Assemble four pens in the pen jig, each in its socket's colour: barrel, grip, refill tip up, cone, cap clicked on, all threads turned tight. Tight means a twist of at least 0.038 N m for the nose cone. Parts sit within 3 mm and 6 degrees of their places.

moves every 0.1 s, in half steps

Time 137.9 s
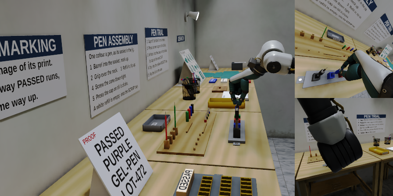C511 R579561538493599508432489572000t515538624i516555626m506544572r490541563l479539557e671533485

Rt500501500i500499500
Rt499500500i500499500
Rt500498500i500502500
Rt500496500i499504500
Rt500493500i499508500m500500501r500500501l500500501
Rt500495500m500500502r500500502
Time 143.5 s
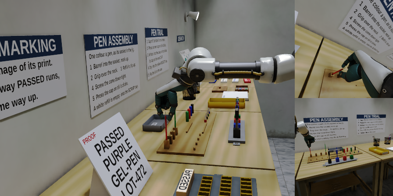C511 R509563505493600505420491559003t515535625i516561626m506544575r490540566l479539559e606516458

Rt500505500i500493500
Rt500505500i501494500
Rt500505500i501493500
Rt501502499i501495499
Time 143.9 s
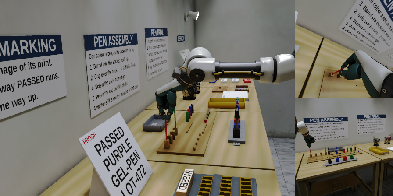C511 R509563505493600505420491559000t515538625i516556627m506544575r490540566l479539559e606516458

Rt501503498i501495498m500499498r500500499l500500499
R501496498i500497498m500500497r500501498l500500498
R501478498m500500497
R501458498r500501498
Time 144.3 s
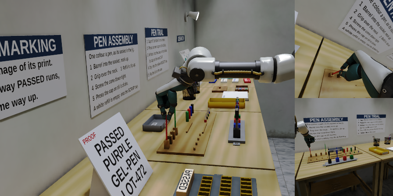C511 R509562505493600505420492559000t515536625i516552626m506544572r490541564l479539558e606516458

R501444496
R502444497
R502462497
R501482498
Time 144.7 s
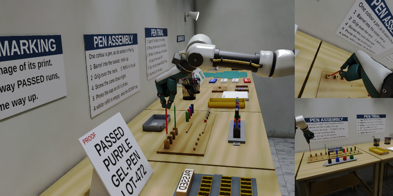C511 R509552505493600505420491559000t515536625i516552626m506544571r490541563l479539558e605515458

hold
hold
hold
R519486508500502500500
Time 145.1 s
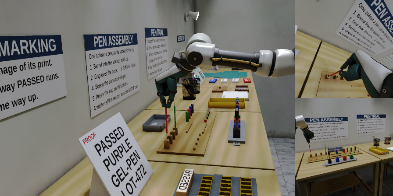C511 R509552505493600505420491559000t515536625i516552626m506544571r490541563l479539558e605515458

R539474521500504500500
R562462537500504500500
R580452549500506500500
R589446554500506500500
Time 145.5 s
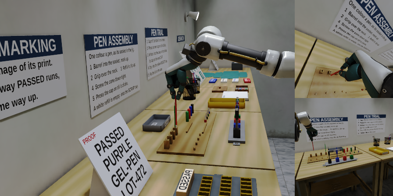C511 R518547511493600505421491561000t515536625i516552626m506544571r490541563l479539558e611521461

R590444555500506500500
R592444554500508500500
R592446554500508500500
R590450555498508499500
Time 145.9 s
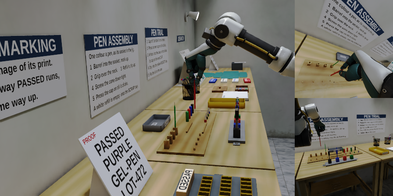C511 R538535524493600506425491566000t515536625i516552626m506544571r490541563l479539558e621526470

R592458556498510499500
R595468559498514499500
R600480559499516497500
R600488559501518498500
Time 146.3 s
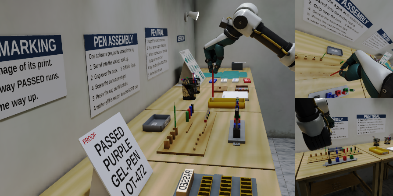C511 R558529537494600506431492572000t515536625i516552626m506544571r490541563l479539558e636528487

R599496561500520500500
R599498561498520499500
R594500558498518499500
R572504540500514500500
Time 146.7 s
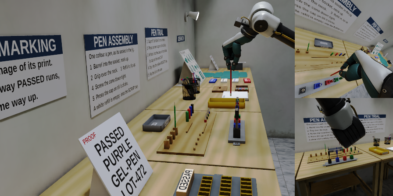C511 R578529551495600506442492581000t515536625i516552626m506544571r490541563l479539558e662521506

R546508525500510500500
R519506511
hold
hold
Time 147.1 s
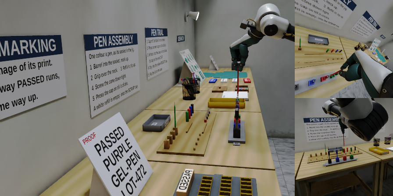C511 R584531555495600506446493584000t515536625i516552626m506544571r490541563l479539558e672516512

hold
hold
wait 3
R498498499
hold
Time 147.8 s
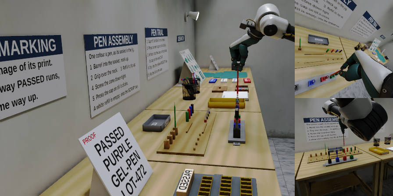C511 R584531555495600506445493583000t515536625i516552626m506544571r490541563l479539558e672516512

hold
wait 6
R499508494
R499518494
R501518496
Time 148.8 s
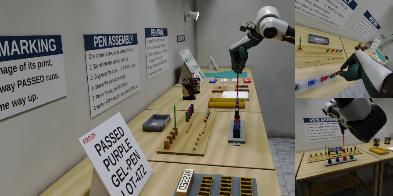C511 R584533554495600506445492583000t515536625i516552626m506544571r490541563l479539558e672517510

R498512499
R500508500
R500506500
hold
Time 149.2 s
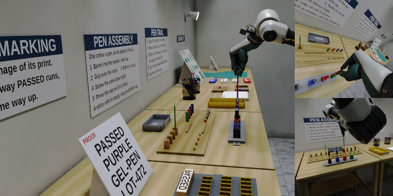C511 R584535555495600506445492583000t515536625i516552626m506544571r490541563l479539558e672518509

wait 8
R498498496
hold
hold
hold
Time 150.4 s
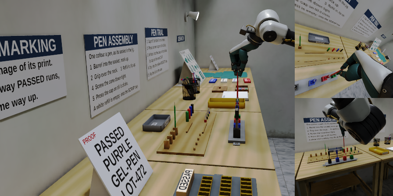C511 R584536555495600506446492584000t515536625i516552626m506544571r490541563l479539558e672518509

R499514497
R499534497
R498560496
R498576496503500499500
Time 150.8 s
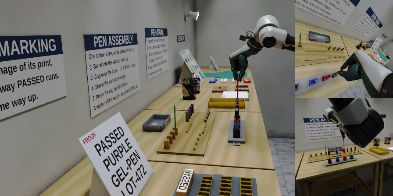C511 R584542555495600506445493583000t515536625i516552626m506544571r490541563l479539558e672521505

R498582496
R501574496
R499556497
R499538497
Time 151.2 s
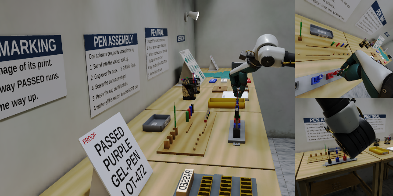C511 R584558554496600507445492583000t515536625i516552626m506544571r490541563l479539558e671527497

R499518497
hold
hold
hold
Rt500503499
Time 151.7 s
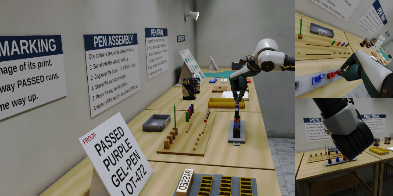C511 R584561554495600507445492583000t515536625i516552626m506544571r490541563l479539558e671528496

Rt500501500i500501500
Rt500498500i500503501
Rt500496500i499505501
Rt501492499i498516501m500500501r500500501l500500501
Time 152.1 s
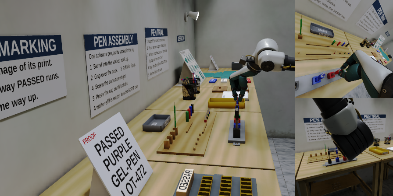C511 R584561554495600507445492583000t515533625i517553626m506544571r490541563l479539558e671528496

Rt500494499m500500502r500500502
Rt500499500i499509500l500500502
Rt500503500i500500499m500500502
R499484497r500499501
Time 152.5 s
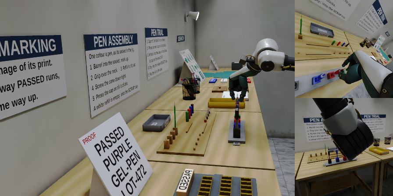C511 R584561554495600507445492583011t515529624i515566627m507544573r490541565l478539559e671528496

R499464497
R483448496i500499499
R456444490500498500500
R426458485
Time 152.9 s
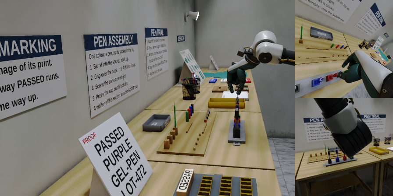C511 R582554554495600507445492583007t515531624i515562625m507544574r490540566l478539560e666527497

R402480481500496500500
R388496476501494498500
R385502474501494498500
R385500474500494500500
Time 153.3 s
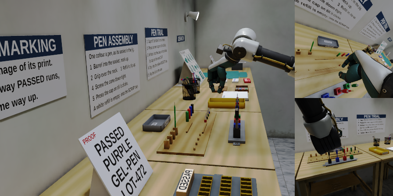C511 R562550550496600506443492582007t515531624i515562625m507544574r490540566l478539560e641529487

R390500475502492501500
R391498476502490501500
R391500476502488501500
R393500477502488501500
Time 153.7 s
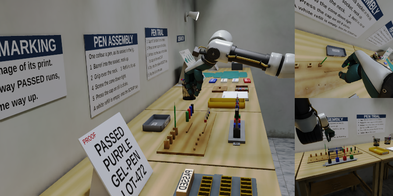C511 R538551545496600506438492578007t515531624i515562625m507544574r490540566l478539560e620522481

R402502478501488503500
R427506483501490503500
R462514489
R489514495
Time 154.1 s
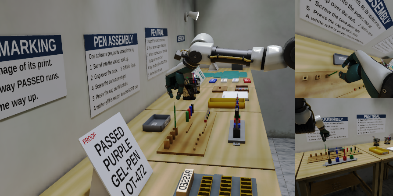C511 R519553540495600506432492573007t515531624i515562625m507544574r490540566l478539560e608512479

hold
hold
hold
hold
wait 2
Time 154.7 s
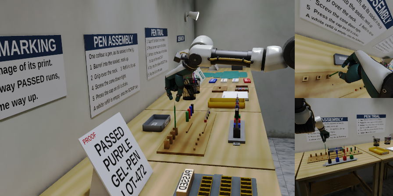C511 R519555540494600506432492573007t515531624i515562625m507544574r490540566l478539560e608512479

hold
hold
hold
R504496498
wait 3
R501514498
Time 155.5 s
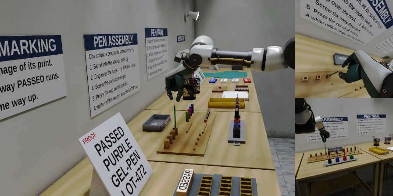C511 R520555540494600506432492573007t515531624i515562625m507544574r490540566l478539560e608513479

R504530498
R504540498
R502534497
R502520497
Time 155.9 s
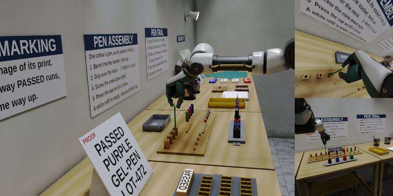C511 R520562541494600506432492573007t515531624i515562625m507544574r490540566l478539560e608513478

hold
hold
R501496498
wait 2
Rt500505500i501496500
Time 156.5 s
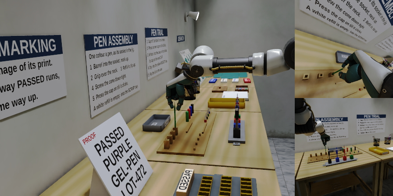C511 R520563541494600506432491573007t515531624i515562625m507544574r490540566l478539560e608513478

hold
Rt500505500i500496500
Rt500505500i500496500
Rt500504500i500496500
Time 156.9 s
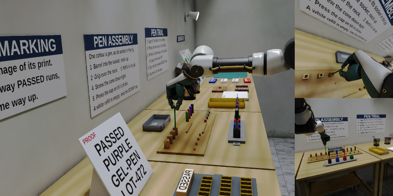C511 R520563541494600506432491573000t515536624i516558625m507544574r490540566l478539560e608513479

Rt500504500i501496500
Ri500498500
Rt500503499i500498499m500500499r500500499l501500499
R502486497t500502499m500500498r500500498l501500498
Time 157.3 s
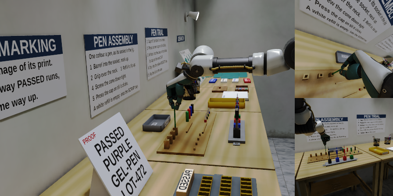C511 R520563541494600506432492573000t515539625i516556626m507544574r490540565l479539559e608513479

R502468497t500504499i501496499m500500497
R501450496r500501498
R501442496l500501499
R502452497
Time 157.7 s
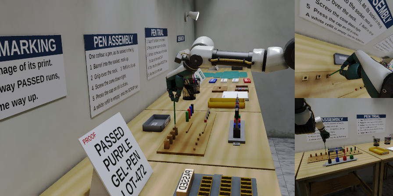C511 R520555540494600506432491573000t515539625i516556626m507544571r491541563l479539557e608513478

R501472498
hold
hold
hold
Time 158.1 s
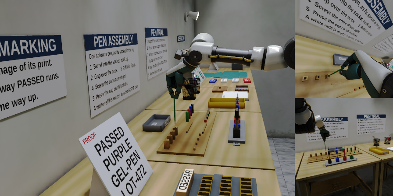C511 R520552540494600506432492573000t515539625i516556626m507544571r490541563l479540557e608513479

R518484505502502501500
R538472511502508501500
R565458522500514500500
R582448528500518500500
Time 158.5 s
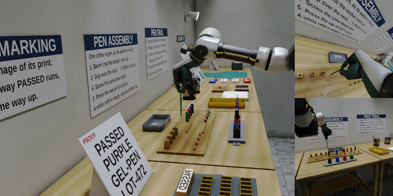C511 R529546544494600507437491577000t515539625i516556626m507544571r490541563l479540557e613516480

R593440533500518500500
R597438535500520500500
R597438535500520500500
R597442535500520500500
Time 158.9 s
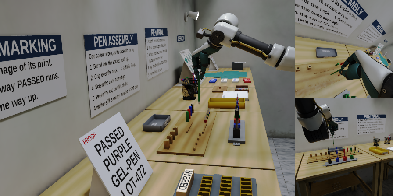C511 R548535552494599508448490585000t515539625i516556626m507544571r490541563l479540557e624521487

R601452536499522497500
R605464536499524497500
R607478538500524500500
R608488540500522500500
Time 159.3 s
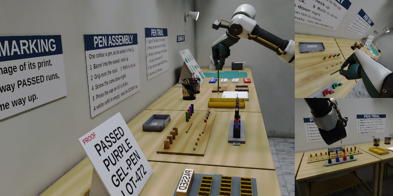C511 R570529561496600509463490592000t515539625i516556626m507544571r490541563l479540557e640522498

R606496539500522500500
R601500536500522500500
R576504527500516500500
R549508516500510500500
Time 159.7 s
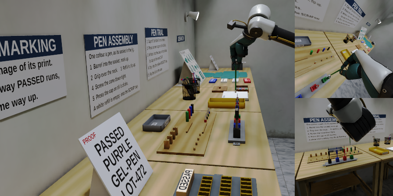C511 R588530569496600509475490596000t515539625i516556626m507544571r490541563l479540557e662517511

R523506506
hold
hold
hold
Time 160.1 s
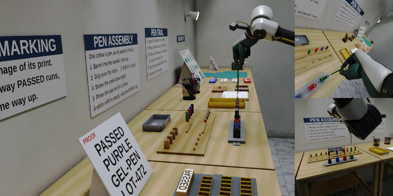C511 R589531569497600509477490597000t515539625i516556626m507544571r490541563l479540557e667515512

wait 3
R499498497
hold
hold
R498498499
hold
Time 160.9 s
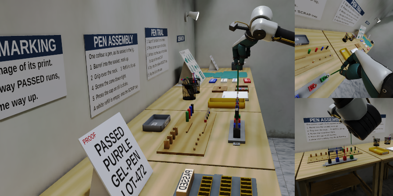C511 R589531569497600509477490597000t515539625i516556626m507544571r490541563l479540557e667516512

hold
R499496497
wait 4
R499508494
R497516493
R499518494
